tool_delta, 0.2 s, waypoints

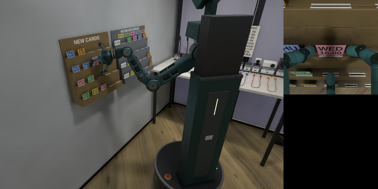R -299 353 1108, -68 57 45, 72 41 56, 68, tips 0 -42 152, 36 21 152, -37 21 153. Base. Camera 1367, 0 46 89, 100 1 0

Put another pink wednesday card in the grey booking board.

R500500500500500500495t500505500i496498500m505497500 B500500500
